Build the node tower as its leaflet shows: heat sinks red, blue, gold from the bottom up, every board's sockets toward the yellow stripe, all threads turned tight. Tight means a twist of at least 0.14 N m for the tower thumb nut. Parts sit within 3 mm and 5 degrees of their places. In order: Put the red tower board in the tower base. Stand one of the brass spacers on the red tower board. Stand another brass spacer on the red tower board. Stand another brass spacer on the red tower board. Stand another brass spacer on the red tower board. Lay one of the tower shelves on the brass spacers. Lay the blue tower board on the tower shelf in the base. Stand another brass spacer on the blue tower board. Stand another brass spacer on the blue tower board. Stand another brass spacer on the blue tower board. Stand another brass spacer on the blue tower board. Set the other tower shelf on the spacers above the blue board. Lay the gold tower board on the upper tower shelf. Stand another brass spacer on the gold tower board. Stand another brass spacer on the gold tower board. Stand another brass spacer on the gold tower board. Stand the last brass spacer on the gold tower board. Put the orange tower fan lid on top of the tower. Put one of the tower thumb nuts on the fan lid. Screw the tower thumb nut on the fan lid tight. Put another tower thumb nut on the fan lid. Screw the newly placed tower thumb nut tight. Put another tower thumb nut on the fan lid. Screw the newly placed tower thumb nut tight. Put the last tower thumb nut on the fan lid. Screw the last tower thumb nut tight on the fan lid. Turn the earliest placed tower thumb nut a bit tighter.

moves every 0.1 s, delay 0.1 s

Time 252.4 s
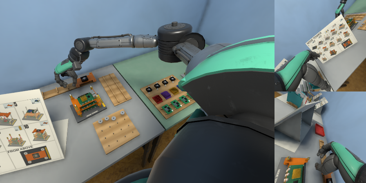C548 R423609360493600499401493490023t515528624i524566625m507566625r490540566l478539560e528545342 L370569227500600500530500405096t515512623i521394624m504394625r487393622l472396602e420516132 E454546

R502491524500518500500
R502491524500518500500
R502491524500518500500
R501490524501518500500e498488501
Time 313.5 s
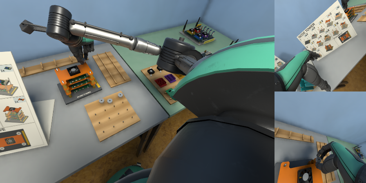C551 R450589361500600502494498600015t515531624i523562625m506561625r490543556l478542551e535558336 L376566221501600500530500404096t515512623i521394624m504394625r487393622l472396602e428510128 E454546

R501496501500453500500t500499499i500502499m500502499
R501496500500449500500t499499499i500503499m500502499
R501497500499448500500t499499500i500503500m500503500
R501498501499448500500t500497500i500503500m500504500r500499502l500499501e525486499
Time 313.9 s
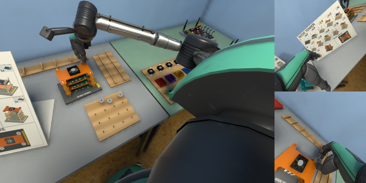C551 R450588361500600501433499574019t515529624i524564624m505563624r490543556l478542551e550554337 L376566221500600500530500404096t515512623i521394624m504394625r487393622l472396602e428510128 E454546

R501498502499448501500i500503501m501504501r500499504l500499503
R501499501499449501500r500497504l501498505
R501500501499450501500t500498501r500499505l501499503
R500500501499450501500i500501500l501499505
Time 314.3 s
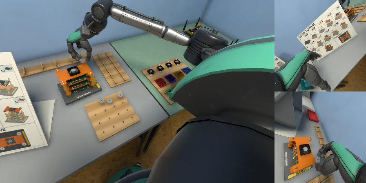C551 R451588361499600500400499508026t515527624i524567625m506567625r490540560l478540555e555550337 L376566221500600500530500405096t515512623i521394624m504394625r487393622l472396602e428510128 E454546

R499501501499449501500m500501500r500500502
R499502500499447501500t501500500r500500502l501499503
R499503500500447500500r500500502l500500501
R499503499500449500500r500500502l500500501
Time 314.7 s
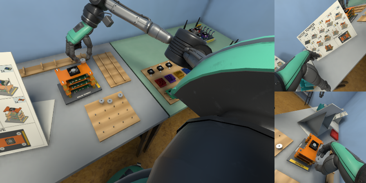C551 R450588362499600498422497437028t515525625i524568625m506568625r490540563l479539559e541552338 L376566221500600500530500404096t515512623i521394624m504394625r487393622l472396602e428510128 E454546

R499502499500454500500r500500502l500500501
R500502499500463500500
R500501500501479499500r500500501
R501500500501493499500
